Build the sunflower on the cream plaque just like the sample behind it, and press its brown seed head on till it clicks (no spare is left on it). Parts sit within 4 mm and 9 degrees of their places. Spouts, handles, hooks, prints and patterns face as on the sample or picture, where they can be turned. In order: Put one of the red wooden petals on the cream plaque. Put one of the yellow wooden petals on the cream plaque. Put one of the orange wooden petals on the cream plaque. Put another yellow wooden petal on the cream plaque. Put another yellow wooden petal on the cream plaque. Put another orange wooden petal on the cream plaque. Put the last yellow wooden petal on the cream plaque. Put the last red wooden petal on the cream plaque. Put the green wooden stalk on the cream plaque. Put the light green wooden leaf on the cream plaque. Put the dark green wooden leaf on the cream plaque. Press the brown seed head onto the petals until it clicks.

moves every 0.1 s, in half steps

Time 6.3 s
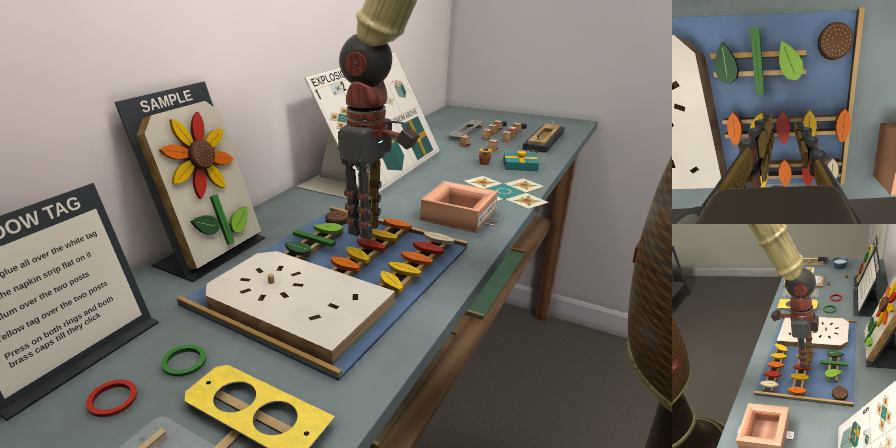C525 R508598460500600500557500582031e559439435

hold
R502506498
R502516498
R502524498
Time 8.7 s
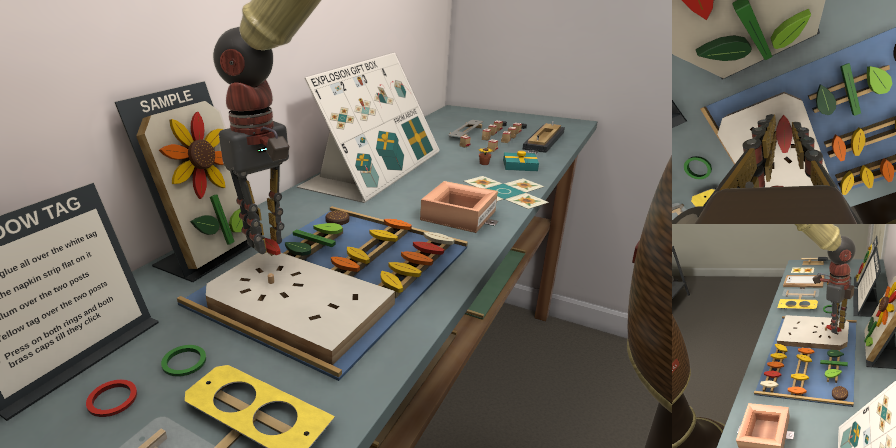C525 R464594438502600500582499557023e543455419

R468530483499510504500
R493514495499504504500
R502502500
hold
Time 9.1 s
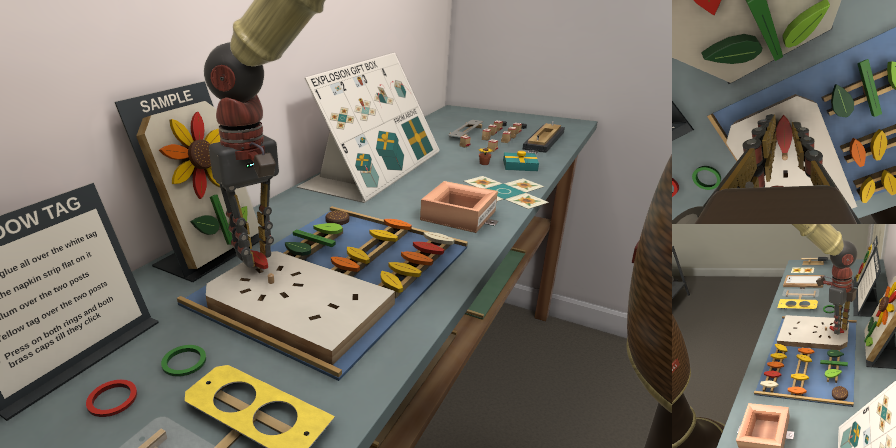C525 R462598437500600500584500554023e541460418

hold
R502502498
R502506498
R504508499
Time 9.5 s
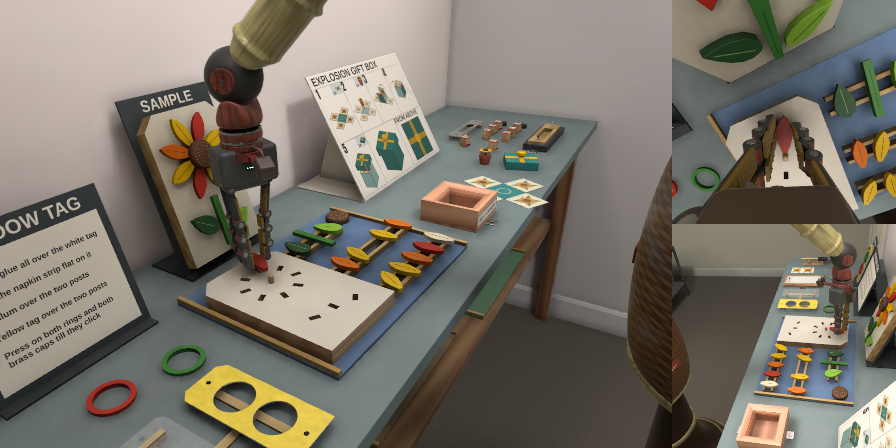C525 R461599437500600500584500554023e540461418

R504508501
hold
R504500501
hold
hold
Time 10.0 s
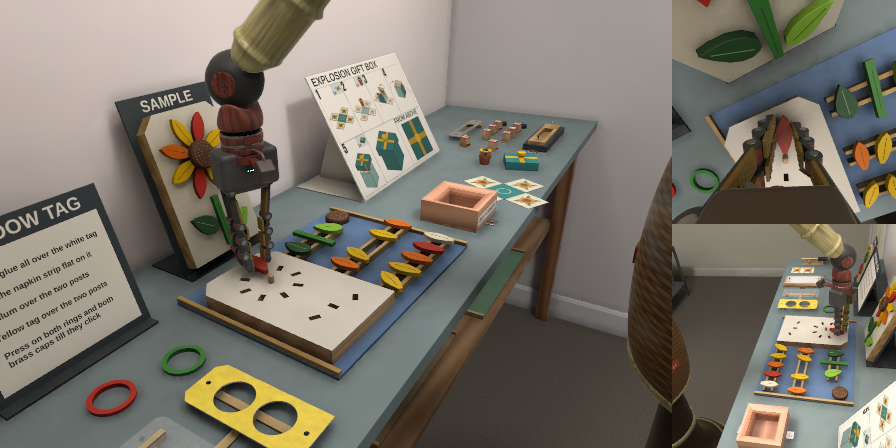C525 R461600437500600500584500554023e540462418

R504506501
R504512501
R504516501
R504518501
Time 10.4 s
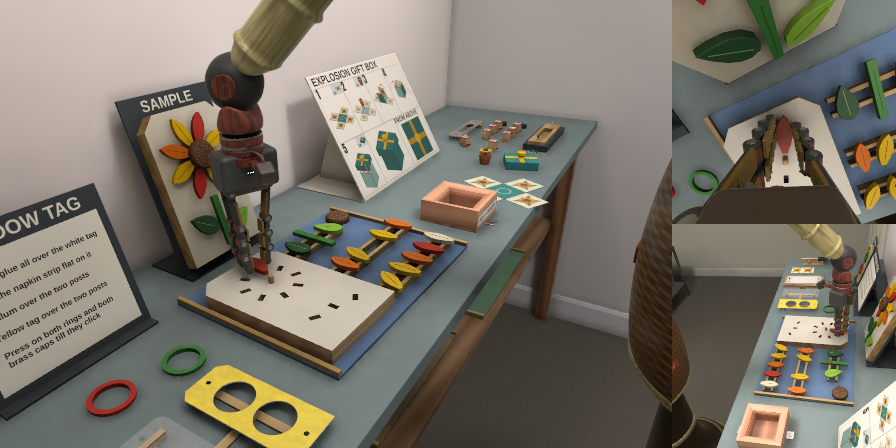C525 R461601437500600500584500554023e540463418

hold
hold
hold
hold
R504502499500500500510
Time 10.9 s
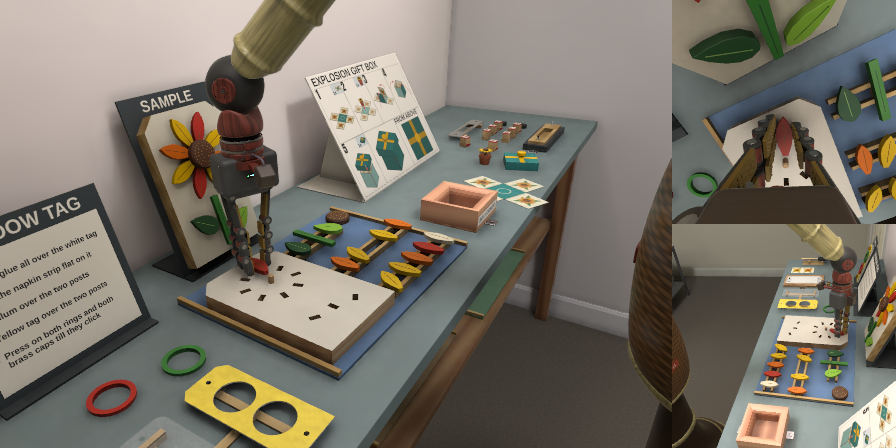C525 R461602437500600500584500554023e539464418

R504498499500500500505
hold
hold
hold
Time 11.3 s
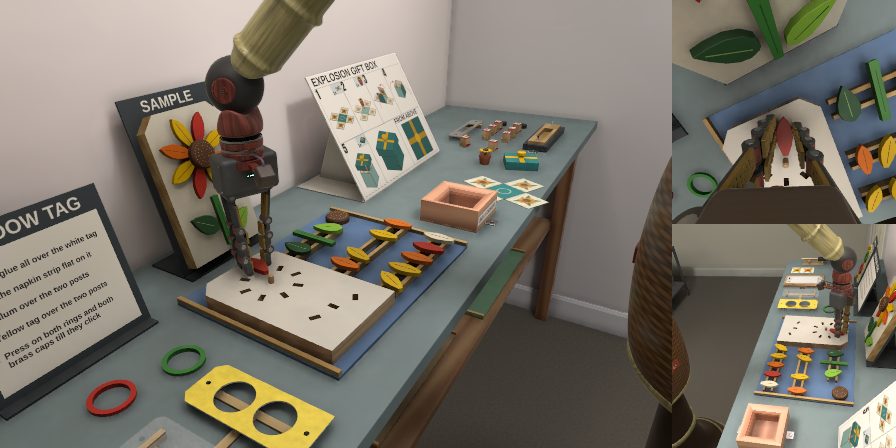C525 R461602437500600500584500554028e539464418

R506494499
R506484499
R508470501500500500504
R523460511500494500500
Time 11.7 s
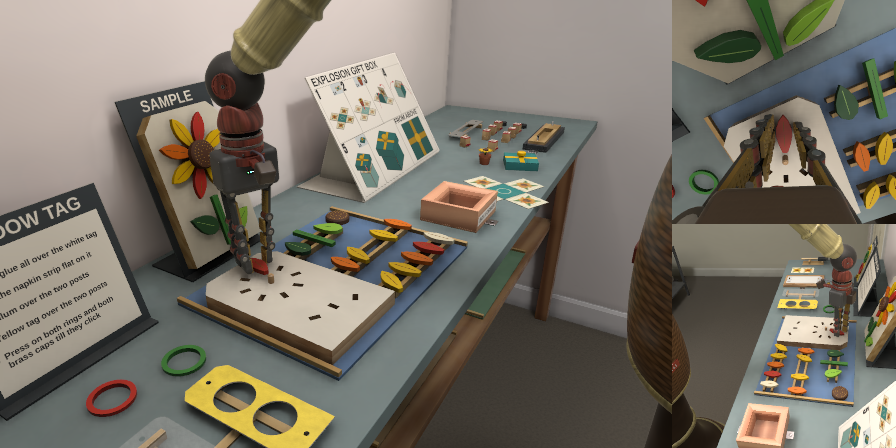C525 R461600437500600500584500554028e540461418

R545458525500488500500
R575464541500484500500
R597472557500480500500
R610482565498480500500
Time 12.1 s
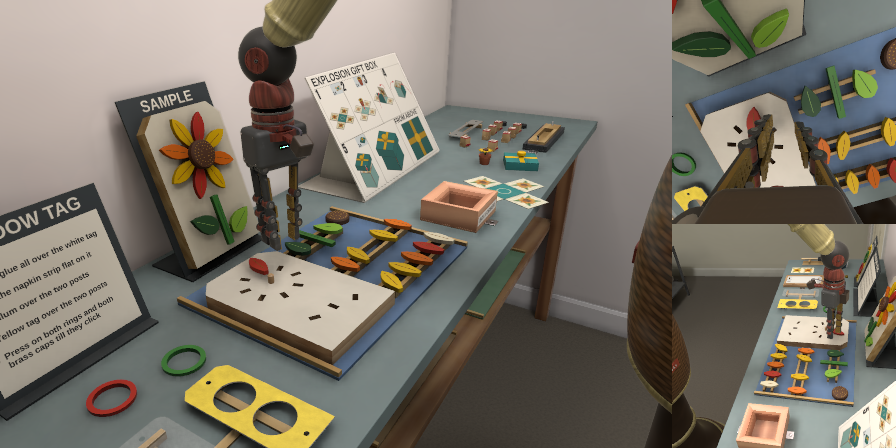C525 R475593445499600500577500563032e548449423

R610490565498480498500
R610498565500480498500
R610504565500478498500
R610512563500478498500
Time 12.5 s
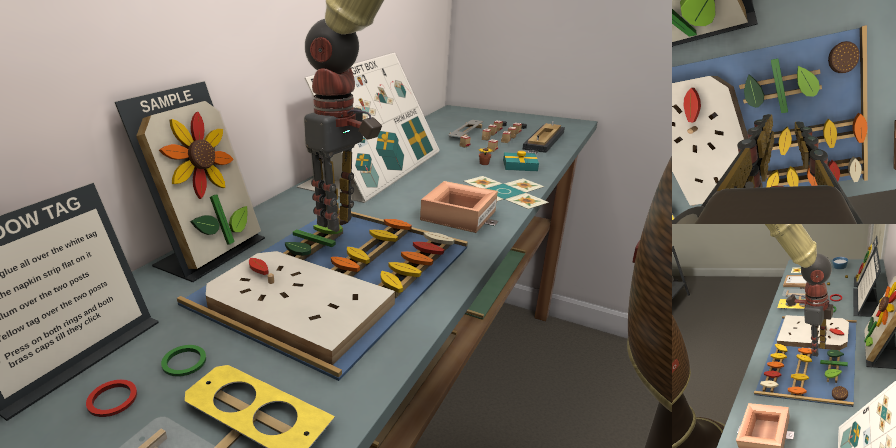C525 R498593459499600499567501574032e557440433

R604518560500480498500
R577524544500484500500
R543524524502488500500
R517514509502494498500
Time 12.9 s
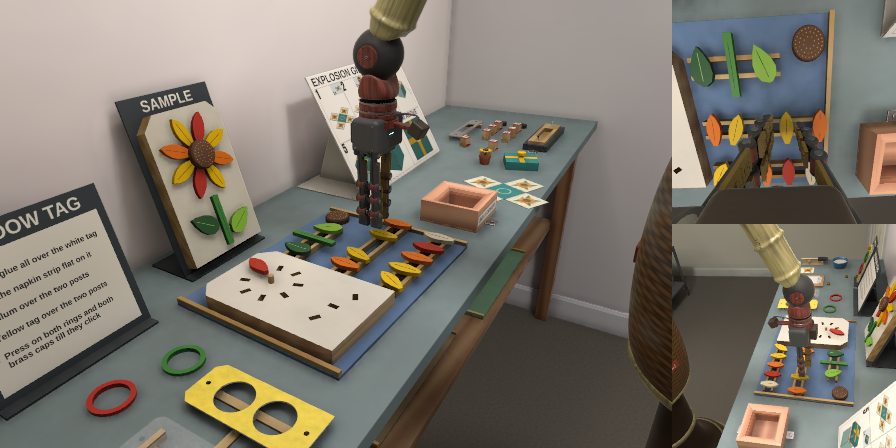C525 R514598469499600499557501582032e563439441

hold
hold
hold
R504504501
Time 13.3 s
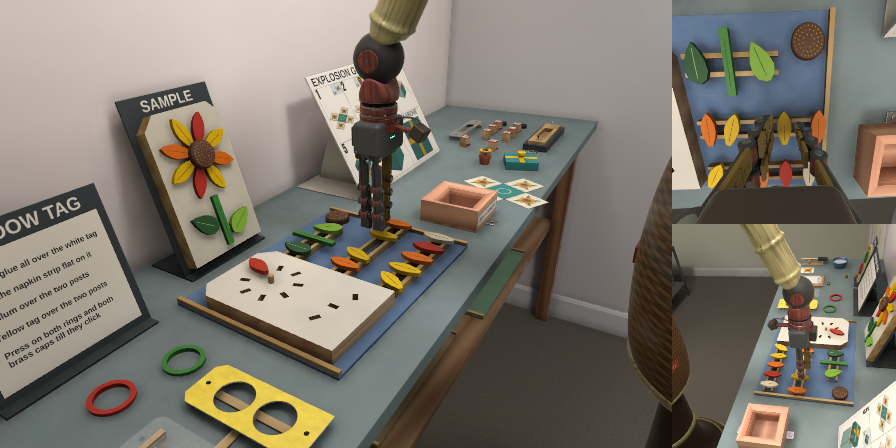C525 R514599469500600500557500582032e562440441

R504514501500502500500
R502522500
R502522500500502500483
R502516498
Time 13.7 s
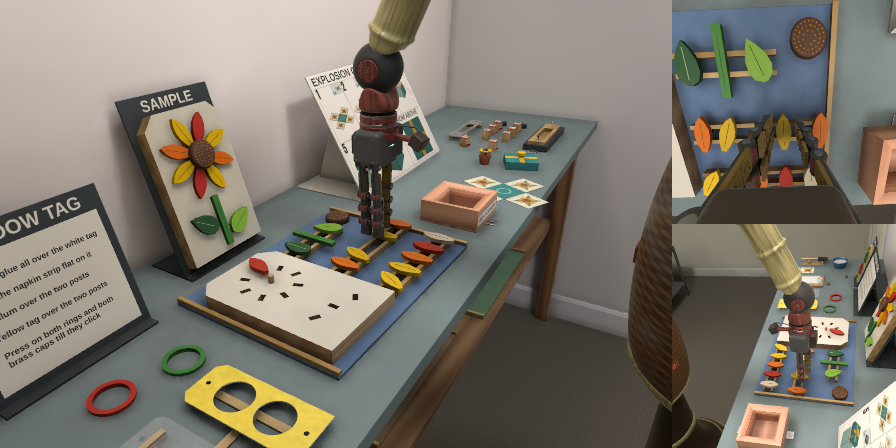C525 R514603469501600500558500582032e561443442

R504506499
R504500499
R504498501
hold
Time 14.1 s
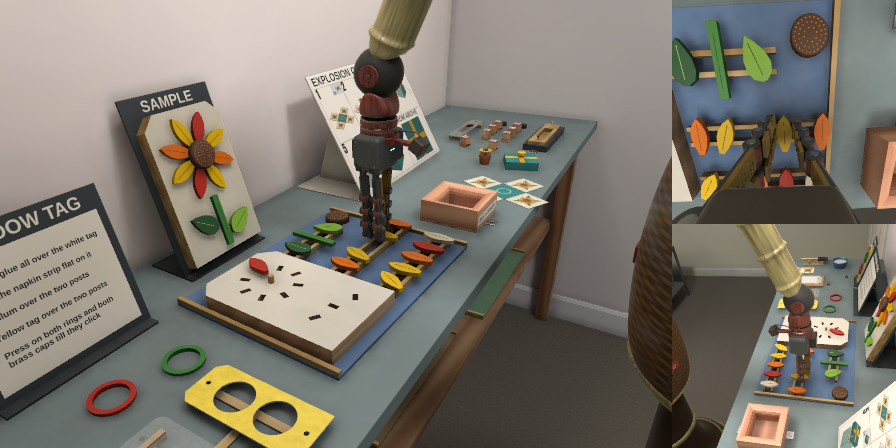C525 R515604469500600500558500582024e560444442

hold
hold
R502482500
R500466498500498502500
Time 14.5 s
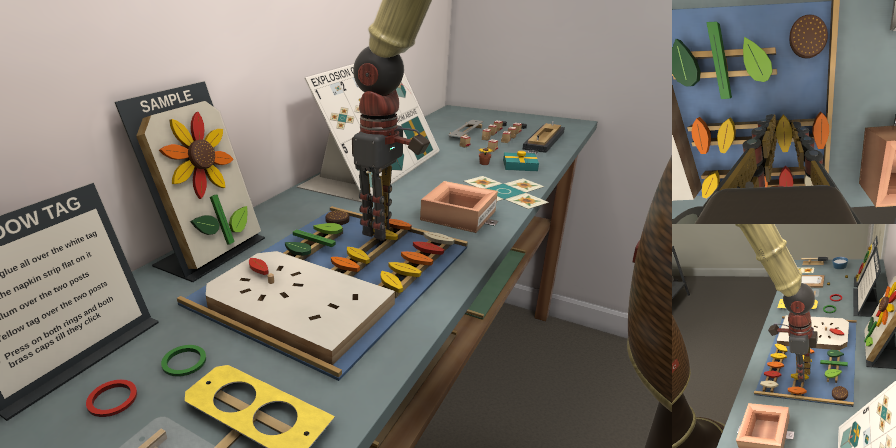C525 R514603469500600500558500582023e560444442

R493450493500496502500
R478442483500494500500
R449440464500488498500
R419448446500482500500
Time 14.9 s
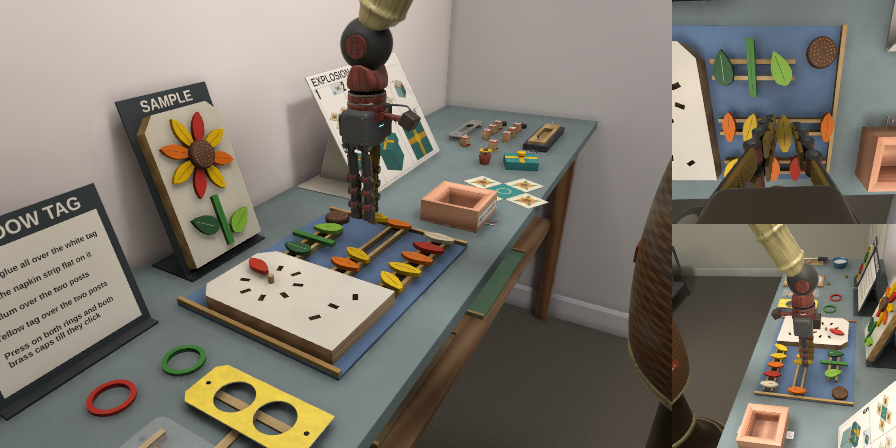C525 R507591463500600500552500585023e562437436

R403464433500482500500
R399480429498482500500
R399490429498482502500
R399496431500482502500
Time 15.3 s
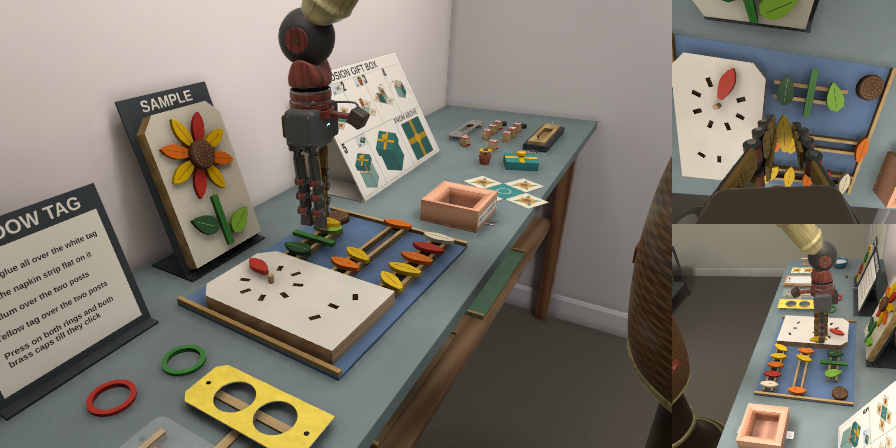C525 R485588448501600500540500592023e554441426

R399504431500482502500
R399512429500482502500
R401522431500482502500
R408530436499482504500
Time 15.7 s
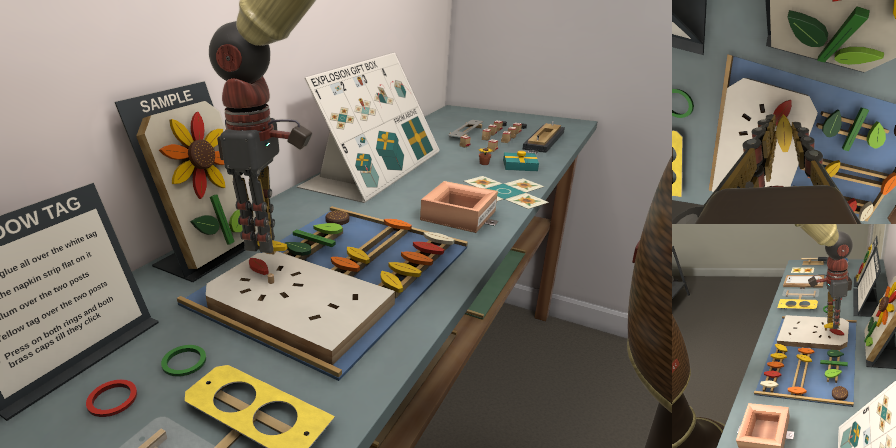C525 R463592433501600500528499596023e544454416

R436532454499484504500
R467530475497490504500
R491514493
R500502500500498502500
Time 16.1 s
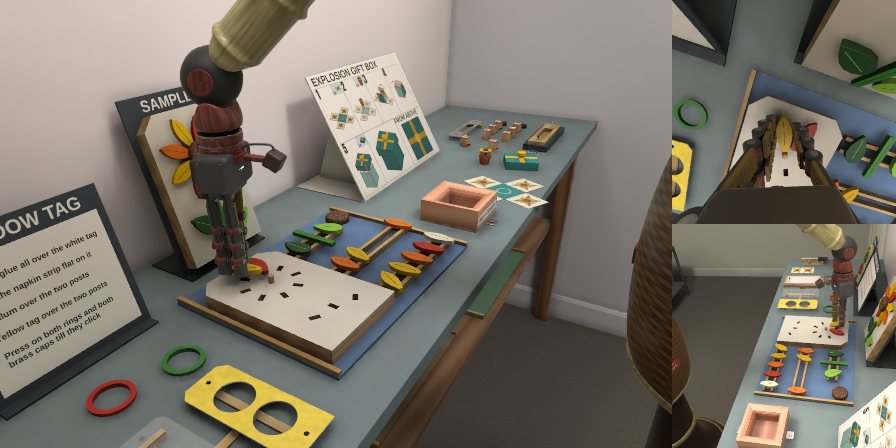C525 R456598428500600500522500598023e539464413

hold
hold
R502500498500502500500
R502502498500504500500
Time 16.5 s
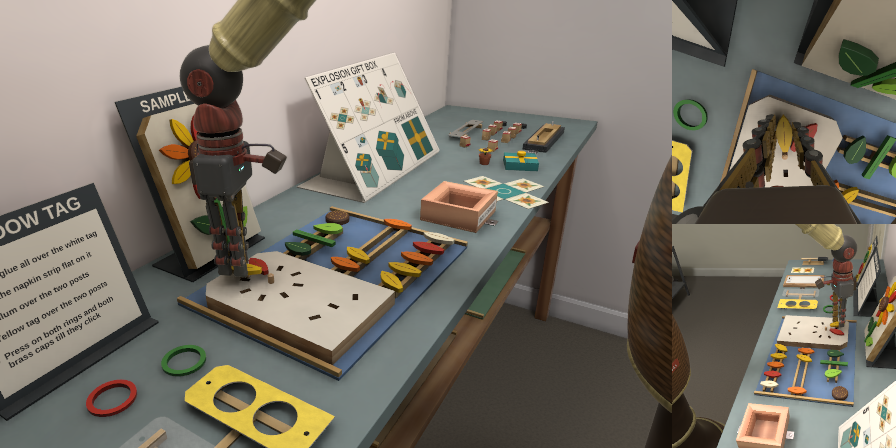C525 R456598428500600500522500598023e539464413

R502504498
R502502498
R504506499
R504508501
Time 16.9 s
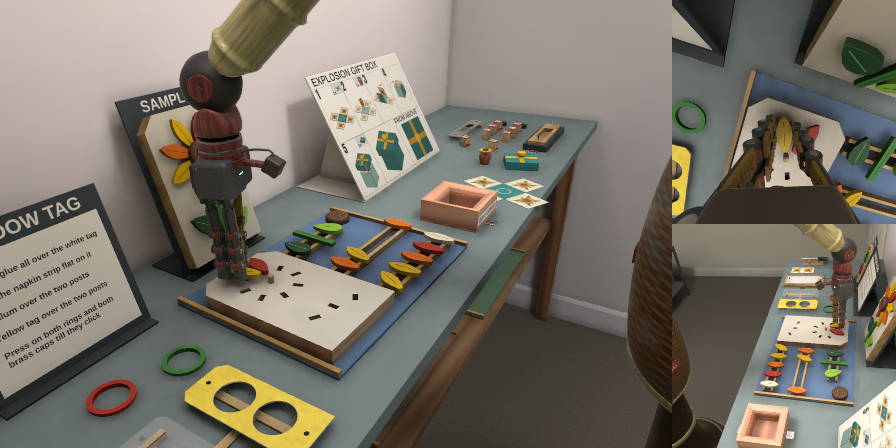C525 R456600428500600500523500597023e538465413

R504506501
hold
hold
R504500501500500500510
R504498501500500500505
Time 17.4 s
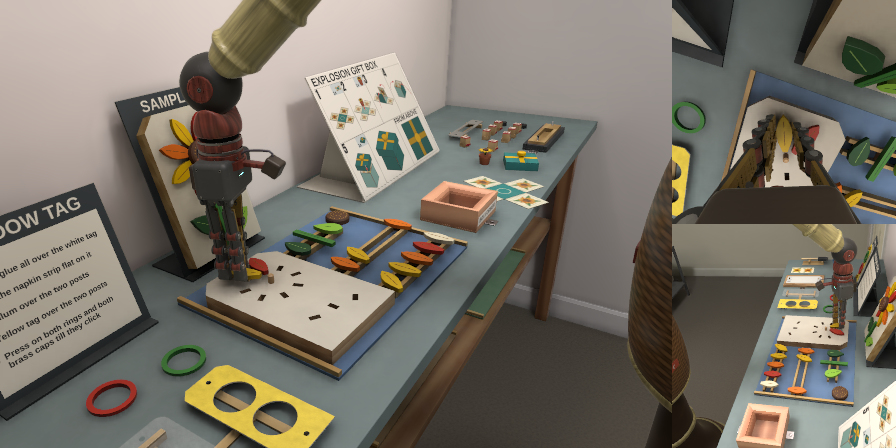C525 R455600428500600500523500597023e538466413

hold
hold
R504496501500500502500
R504490501
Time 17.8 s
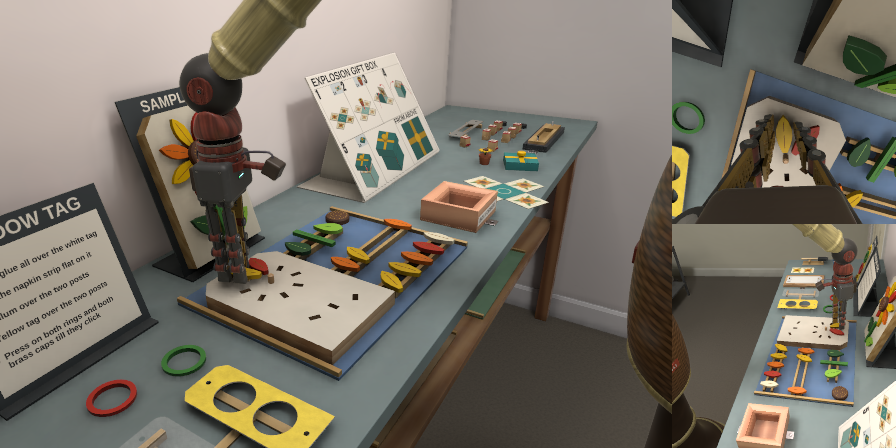C525 R455600428500600500523500597028e538466413

R504480499
R504472499500500500485
R510476497
R519486497
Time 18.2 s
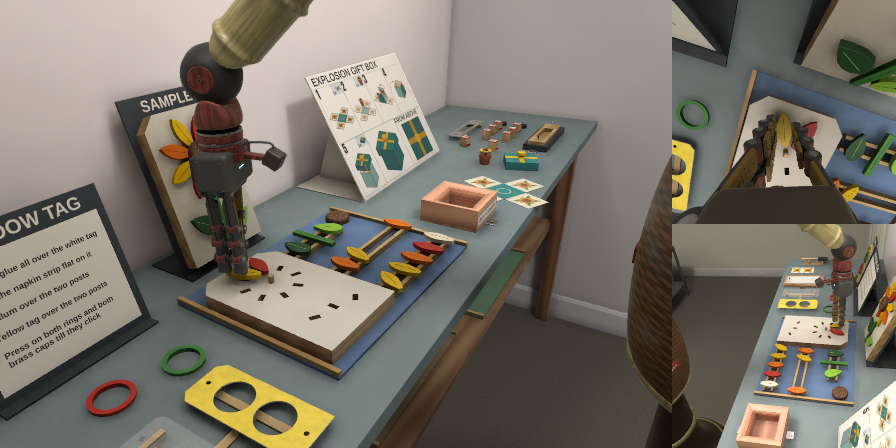C525 R456596428500600500523500597018e539462413

R517494496
R508498499
R504506501
R504516501
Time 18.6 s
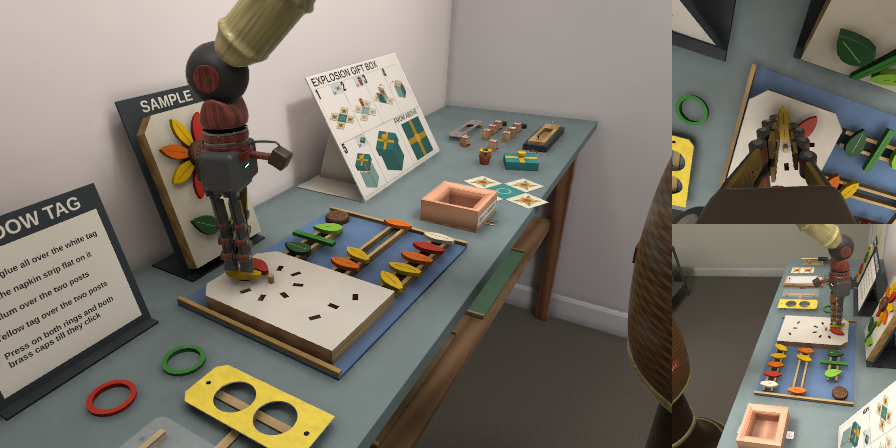C525 R458597428500600500523500597013e539462413

R502518500
R502514498
R504516499
R506522499
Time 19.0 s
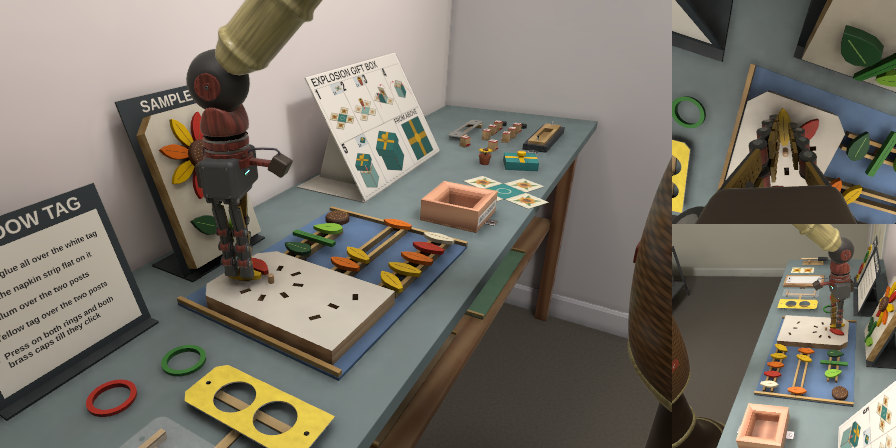C525 R458599428500600500523500597013e539464413

hold
hold
R504512499
hold
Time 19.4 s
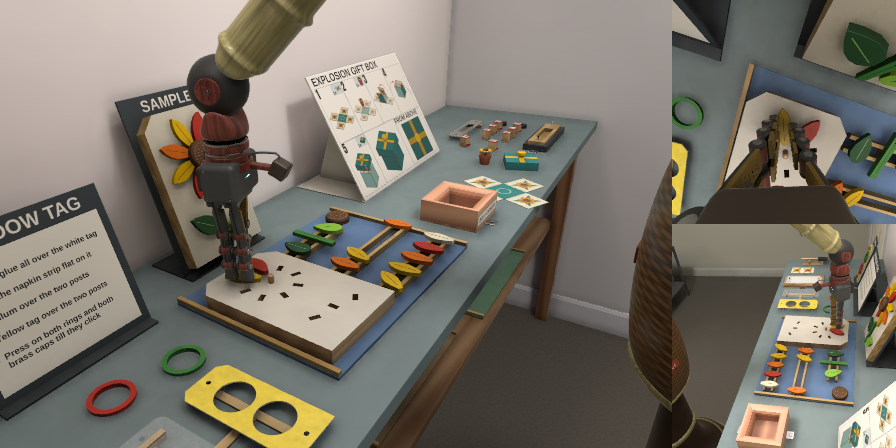C525 R458600428500600500523500597013e538465413

R506508499
R506496499
R506482499500502500500
R508474503500516500500
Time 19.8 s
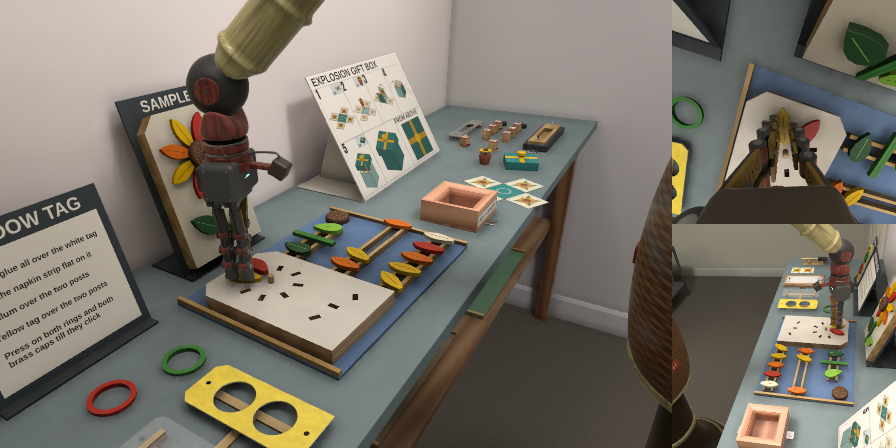C525 R458600428501600500523500597013e539464413

R511472510500534502500
R520480517500552502500
R523486524500566500500
R523496526500572500500
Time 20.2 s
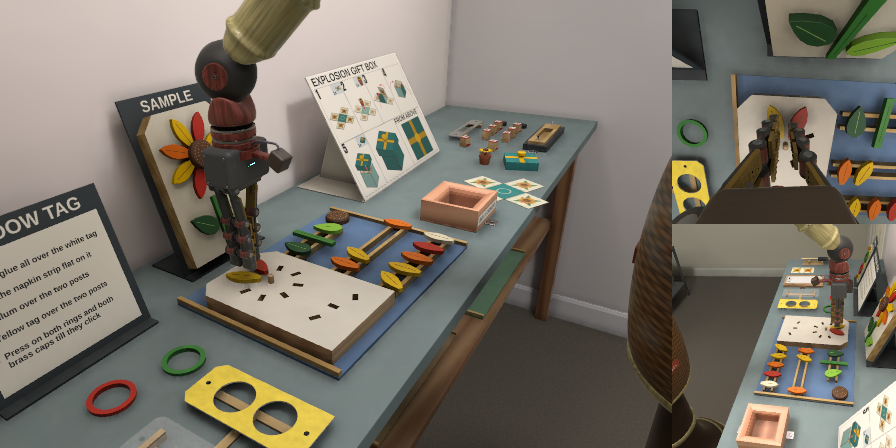C525 R461596431500600500555500583013e541459414

R521504525500570500500
R516508516500552500500
R511508508500532500500
R506510503500516500500
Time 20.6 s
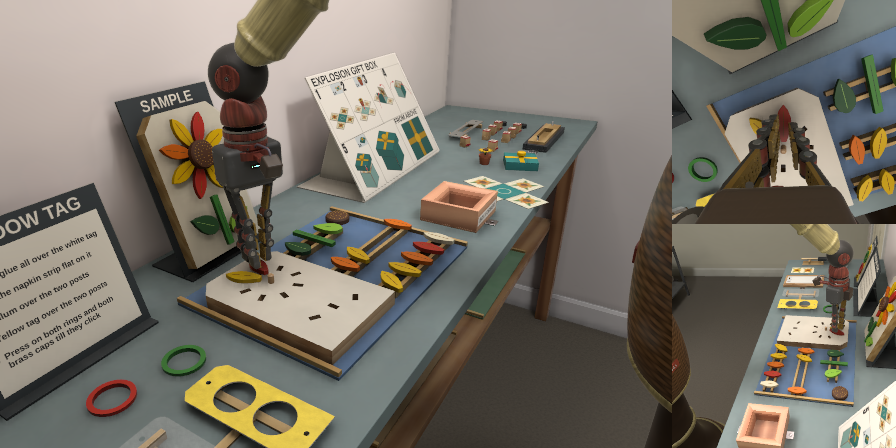C525 R463598434500600499581501558013e542459417

R504512501
R502514500
R502514500502498500500
R504516501
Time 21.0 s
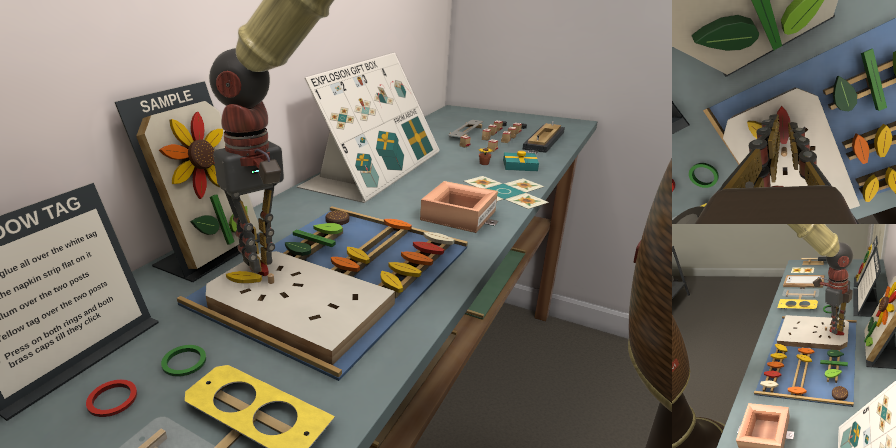C525 R463600434500600500584500554013e541461417

hold
R504512501
hold
hold
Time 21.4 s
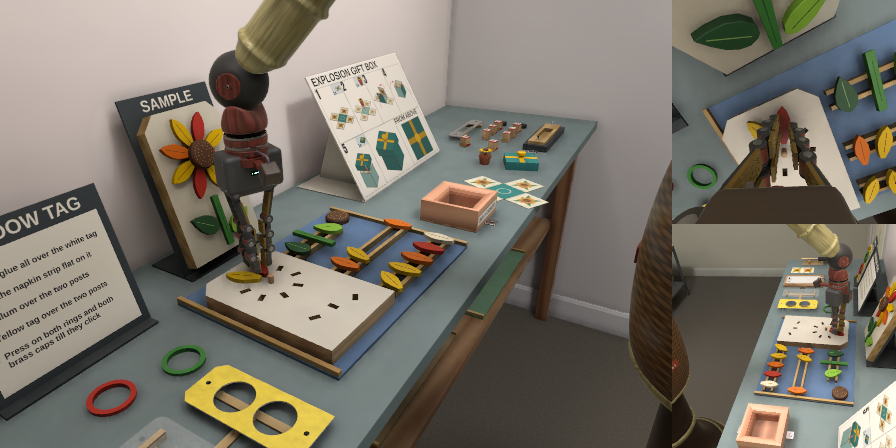C525 R463600434500600500584500555013e541462417

R504514501500500500500
R504516501
R504518501
R506518501
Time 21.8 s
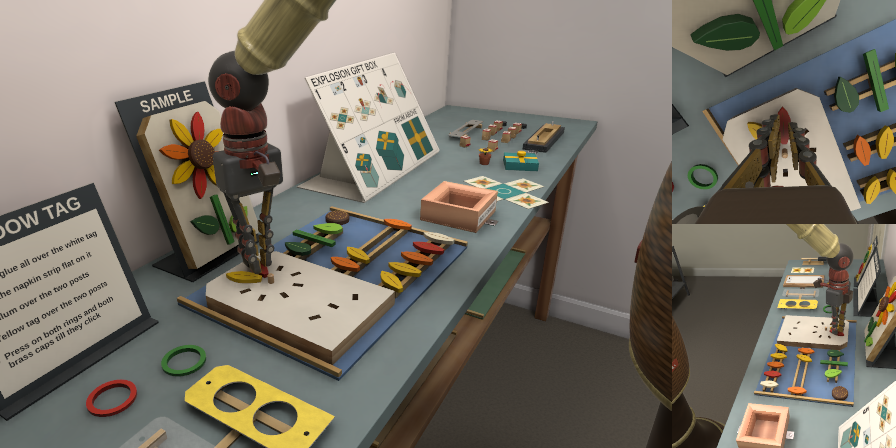C525 R463600434500600500584500554013e540462417

hold
hold
R506498501
R510480501500498500519
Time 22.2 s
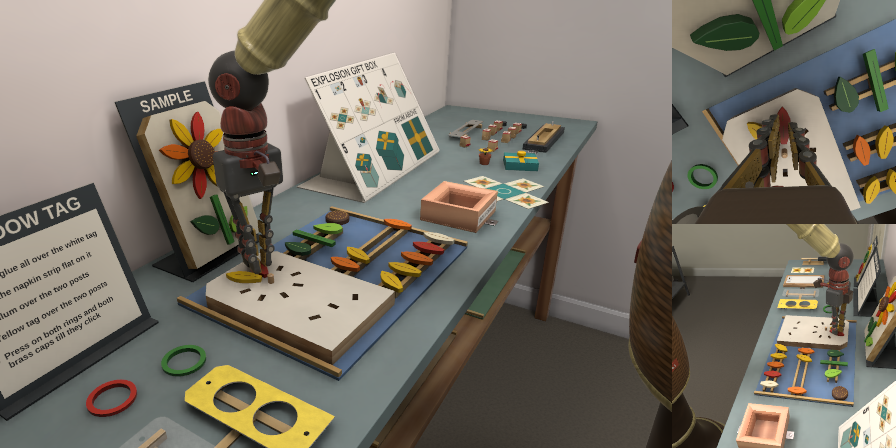C525 R463600435500600499584500554013e541462417

R528464504500494500500
R555452508502488500500
R593456516502484500500
R620470520500480500500
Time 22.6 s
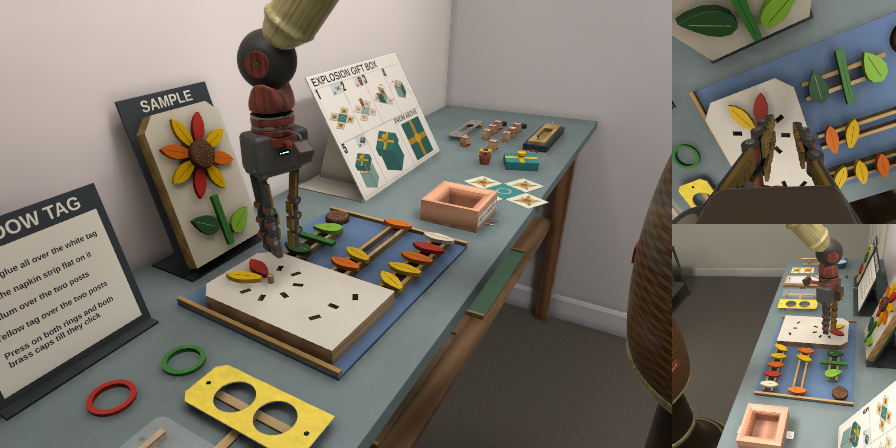C525 R477593437500600500579500562030e547449418

R630484523498480500500
R630494525498480500500
R630500525500480498500
R632504523500480498500
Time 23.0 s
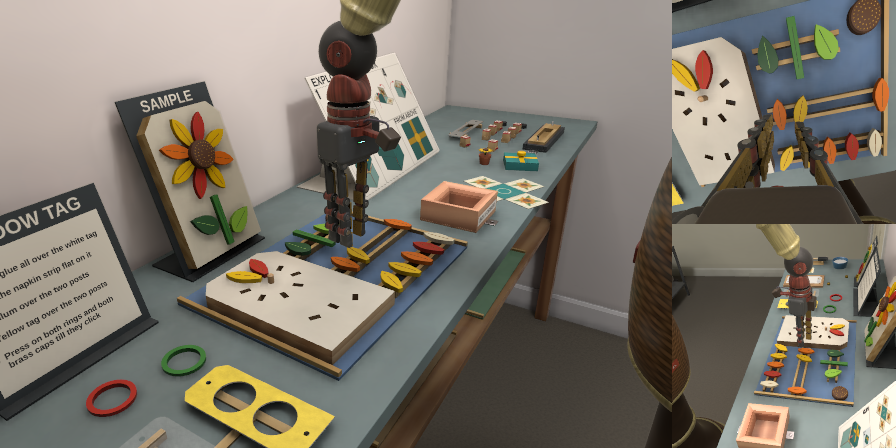C525 R501592442499600500570501571032e558436422

R630512521500478498500
R624520520500478498500
R591526515500484498500
R551526509500490498500
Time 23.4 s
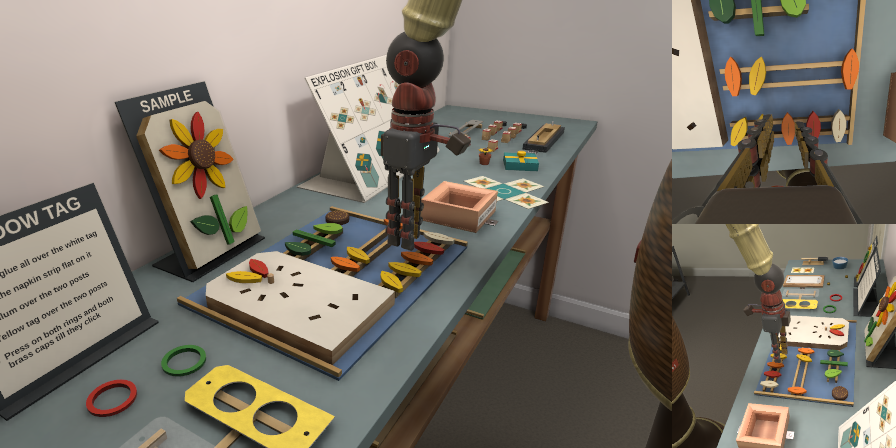C525 R526597446499600500559501581032e565432428

R520516505500494498500
hold
hold
hold
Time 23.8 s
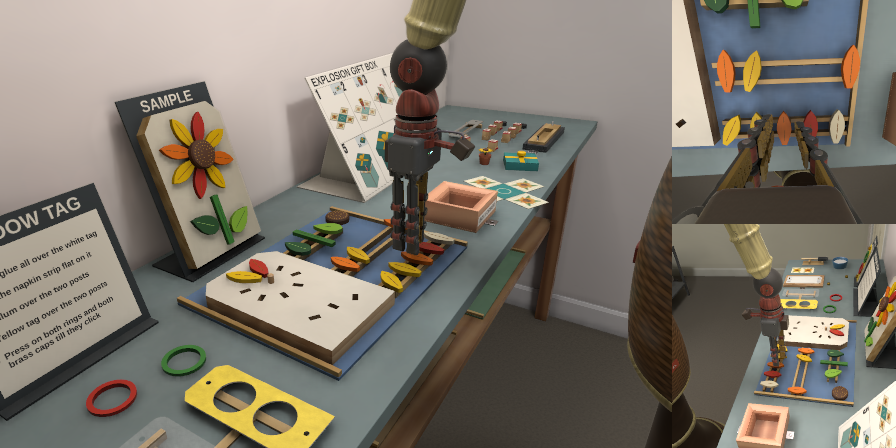C525 R527599447500600500557500582032e565433429

R504504499
R504514501500502500500
R502520500
R502520500500500500483
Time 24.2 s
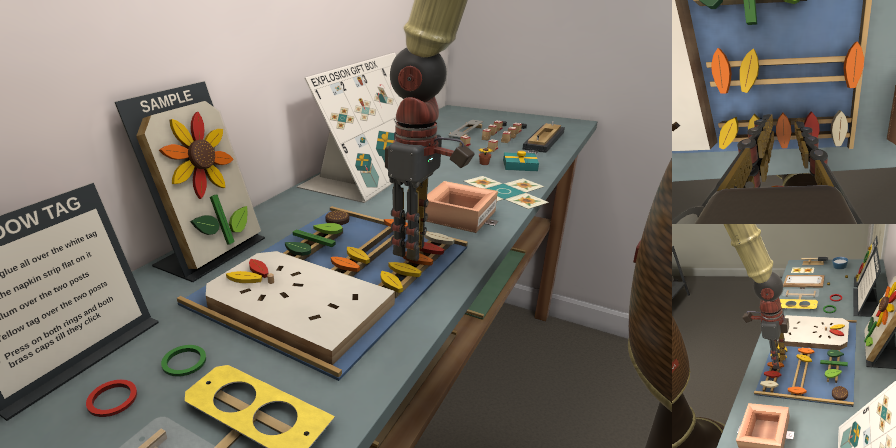C525 R527602447500600500558500582032e564436430

R502514498
R502506498
R502500500
R504498501
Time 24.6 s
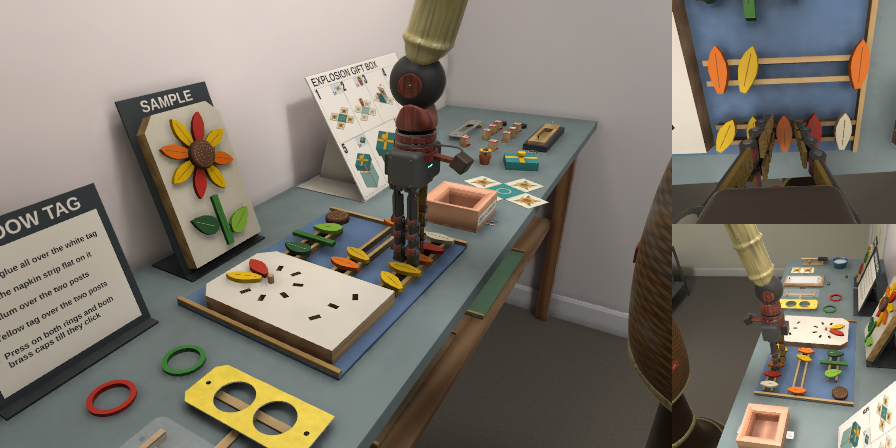C525 R527604446500600500557500582027e562438430

hold
hold
hold
hold
hold
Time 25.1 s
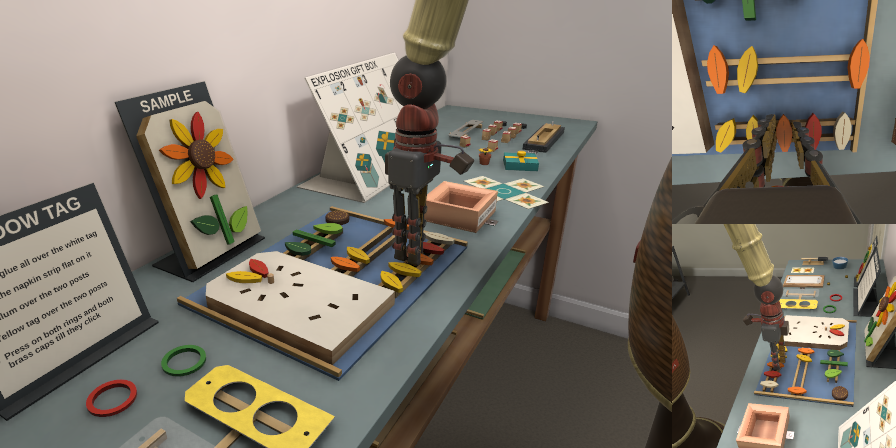C525 R527604446500600500557500582023e562438430

R502482500
R500466500
R489448494500490500500
R473442488500478500500
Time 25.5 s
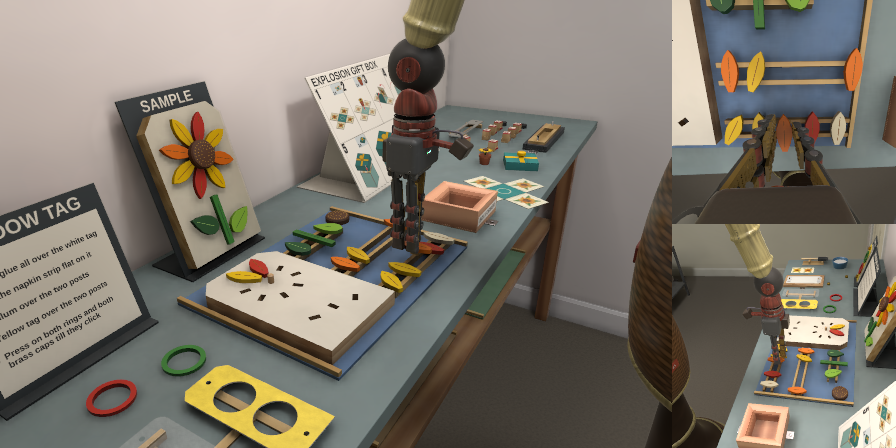C525 R526598446500600500555500583023e565433429

R437442475500464500500
R403450462500450500500
R382466452500444500500
R378480452498446500500
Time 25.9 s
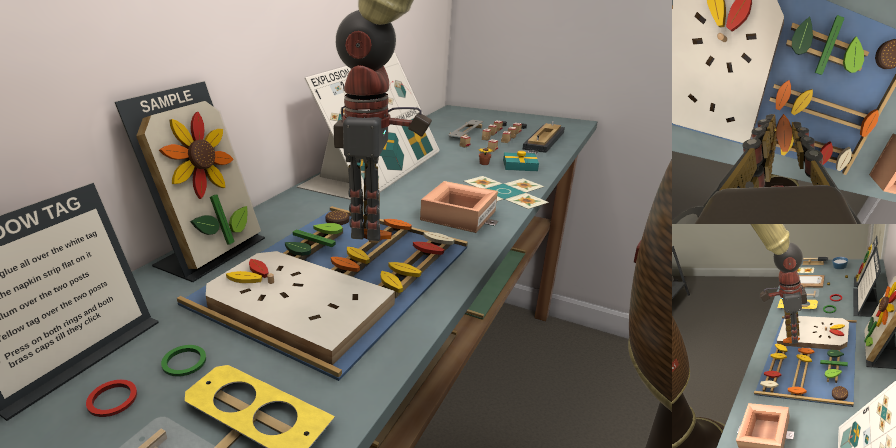C525 R508589439500600501525499597023e562431420

R378490452498448502500
R378496452498448502500
R380504452500448502500
R380512452499446504500
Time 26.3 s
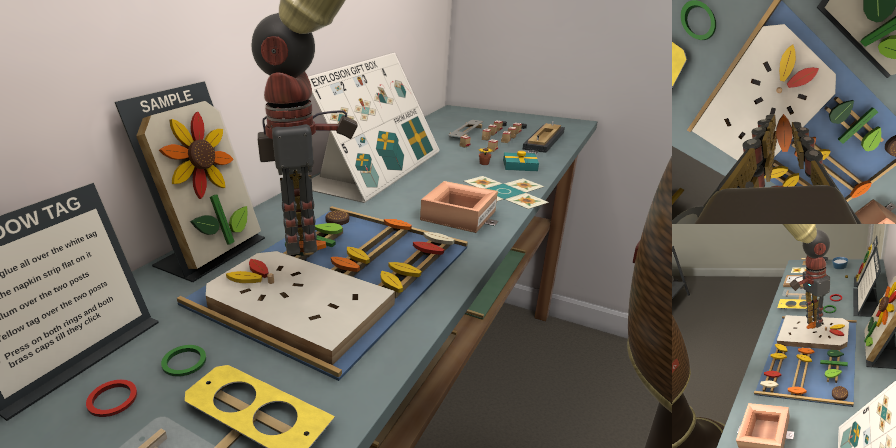C525 R481588428502600500487500599023e551442413

R382524452499444504500
R391532456499444504500
R424534469500456502500
R460528482499472504500
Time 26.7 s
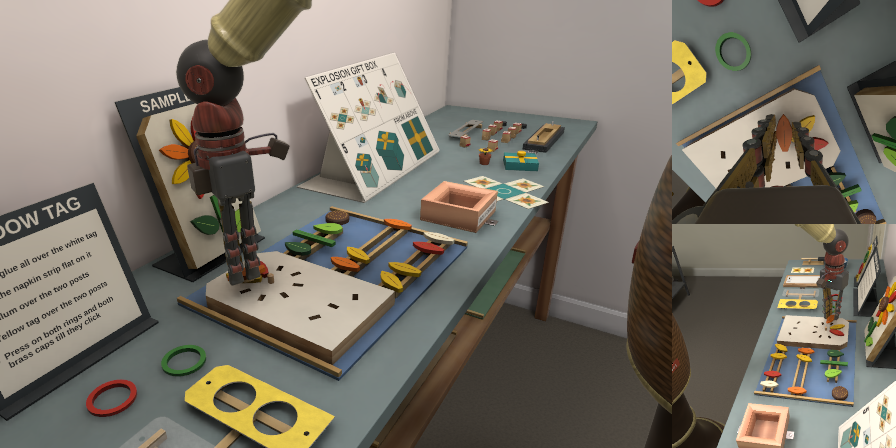C525 R459595419501600501451500587023e540459408

R489514494497488504500
hold
R504496503
hold
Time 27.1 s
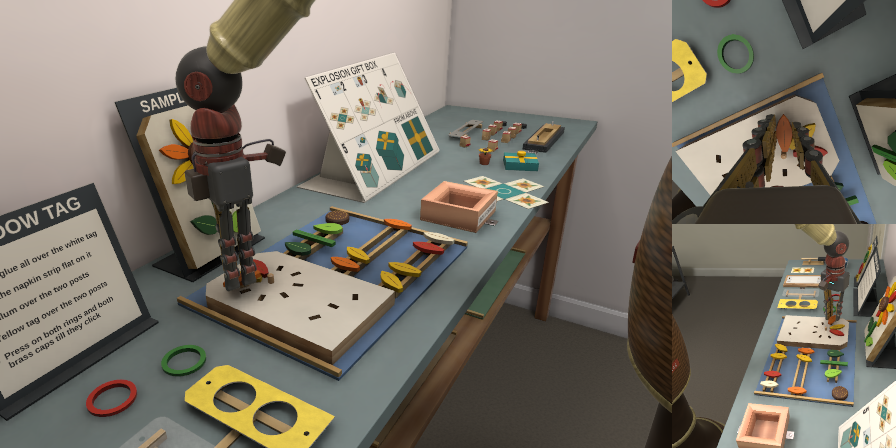C525 R457597418500600499446500584023e539462408

hold
hold
R504498499
R507502497502498500500
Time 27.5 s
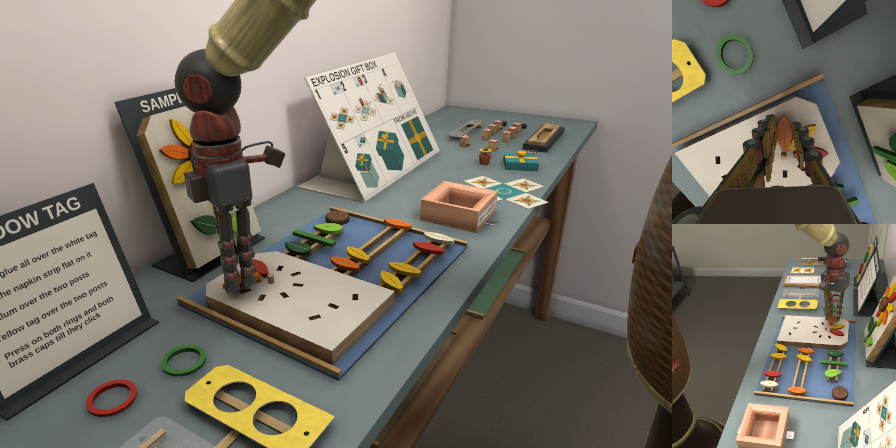C525 R457598418500600500447500584023e539462407

R507504497
R505502497
R504504499
R504508501
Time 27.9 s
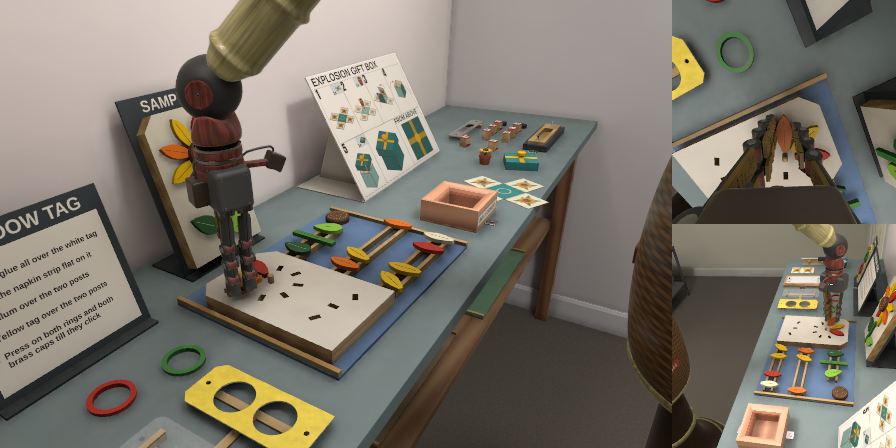C525 R457599418500600500446500584023e539463407

hold
R502504500
hold
hold
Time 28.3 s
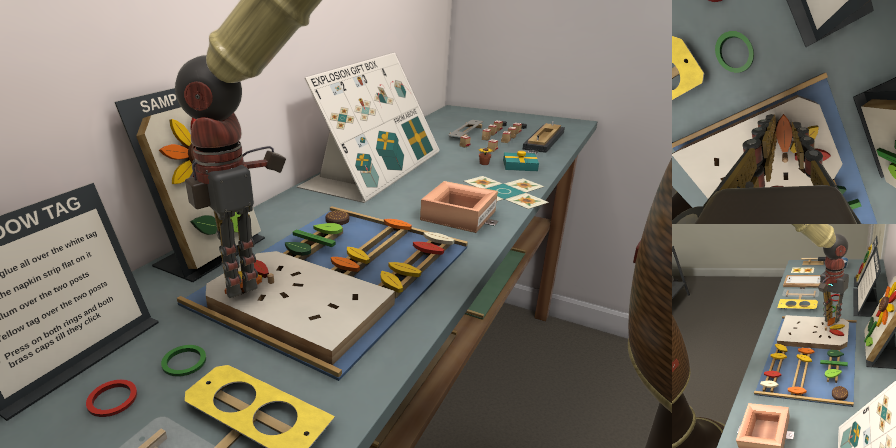C525 R457599418501600500446500584023e538464407

R502498500
R502494500
R502492500
R502494498
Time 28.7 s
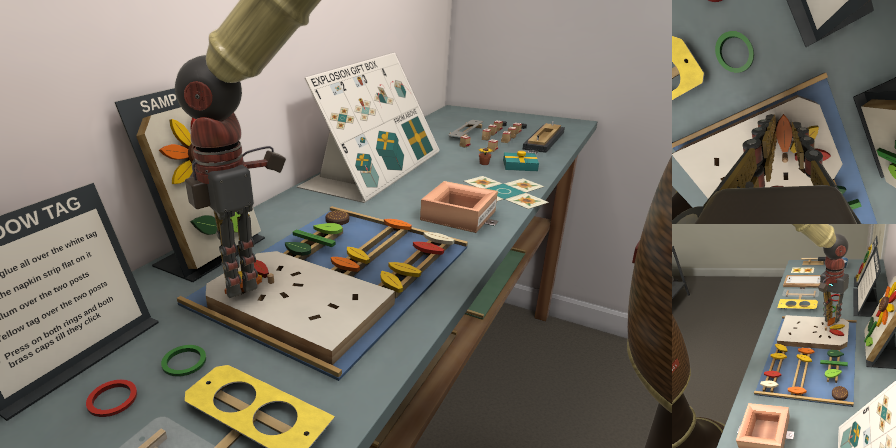C525 R457599418501600500446500584023e539464407

R502500498
R502506498
R502508500
hold
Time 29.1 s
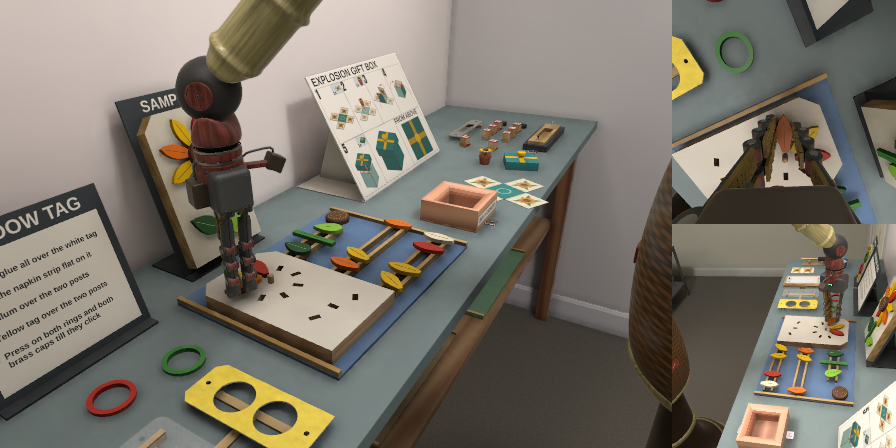C525 R457599418500600501446500584023e538464407

hold
hold
hold
R504508499
R506506499
